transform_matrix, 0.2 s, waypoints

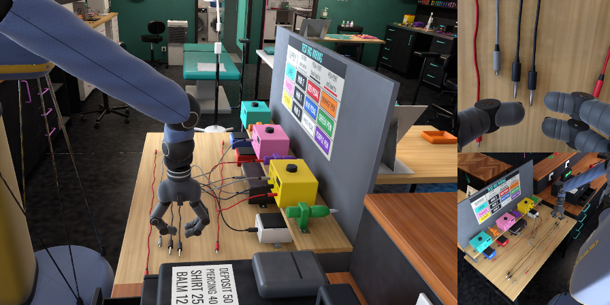R 473 -675 870, 1 0 -100, 98 -19 1, 18, tips 0 -21 159, 15 20 160, -15 20 160. Base. Camera 304 -1469 1501, 32 85 -43, 94 -33 5
matrix: 0.191 0.982 0.011 0.473 0.982 -0.191 0.001 -0.675 0.003 0.010 -1.000 0.870; gripper: 0.018; thumb: 0.000 -0.021 0.159; index: 0.015 0.020 0.160; middle: -0.015 0.020 0.160
base: 0.000 0.000 0.000

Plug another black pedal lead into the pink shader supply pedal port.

matrix: 0.198 0.980 0.009 0.467 0.980 -0.198 0.002 -0.702 0.004 0.008 -1.000 0.838
